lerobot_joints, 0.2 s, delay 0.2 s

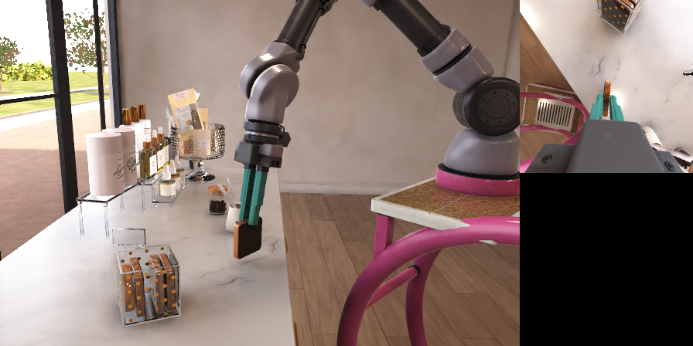R joints -35 42 42 111 -53 36 -4, 426 444 93, -2 20 -98, 99 13 0, 11. Camera -122 953 358, 70 -68 -24, -69 -72 2
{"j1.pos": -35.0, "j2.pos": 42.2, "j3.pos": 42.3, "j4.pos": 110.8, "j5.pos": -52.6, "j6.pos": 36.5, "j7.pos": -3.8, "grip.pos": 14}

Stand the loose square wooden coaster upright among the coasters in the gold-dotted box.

{"j1.pos": -37.3, "j2.pos": 51.7, "j3.pos": 52.6, "j4.pos": 88.1, "j5.pos": -55.0, "j6.pos": 61.4, "j7.pos": -43.9, "grip.pos": 0}
